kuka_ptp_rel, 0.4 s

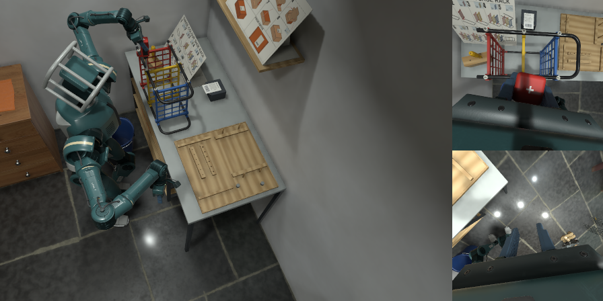R joints 116 70 -117 125 -95 94 -118, 367 -345 310, 3 -27 -96, -16 -95 26, 36. L joints 66 118 -25 127 114 -94 30, 266 428 523, 41 8 -91, 17 -99 -1, 42. Torso joints 444. Base. Camera 425 -958 1854, 15 49 -86, 99 -6 14

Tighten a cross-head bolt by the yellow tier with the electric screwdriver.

L: PTP_REL {A1 0.24, A2 0.03, A3 -0.09, A4 0.26, A5 -0.16, A6 0.10, A7 -0.46}
L: GRIP(32.0)
